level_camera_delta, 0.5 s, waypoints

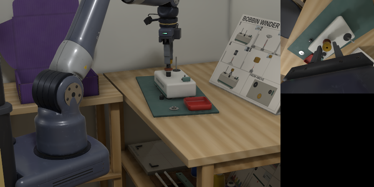R 96 403 1678, 1 100 1, 26 -2 97, 38. Base. Camera 1337, -1 30 95, 100 2 0

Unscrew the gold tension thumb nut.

R500501500501626502500 B500500500
